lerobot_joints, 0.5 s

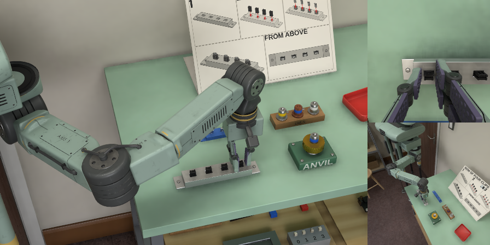R joints 80 99 -83 97 -80 96 123, 671 -268 46, 0 0 -100, -97 26 0, 21. Torso joints 568. Base. Camera 86 -1140 1121, 33 66 -67, 88 -47 -3
{"j1.pos": 80.4, "j2.pos": 99.5, "j3.pos": -83.1, "j4.pos": 96.9, "j5.pos": -79.6, "j6.pos": 95.6, "j7.pos": 122.6, "grip.pos": 17, "t1.pos": 568.2, "forward.pos": 0.0, "left.pos": 0.0, "turn_left.pos": 0.0}

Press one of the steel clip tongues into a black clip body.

{"j1.pos": 79.1, "j2.pos": 102.5, "j3.pos": -79.9, "j4.pos": 98.5, "j5.pos": -75.7, "j6.pos": 97.4, "j7.pos": 126.5, "grip.pos": 15, "t1.pos": 568.2, "forward.pos": 0.0, "left.pos": 0.0, "turn_left.pos": 0.0}
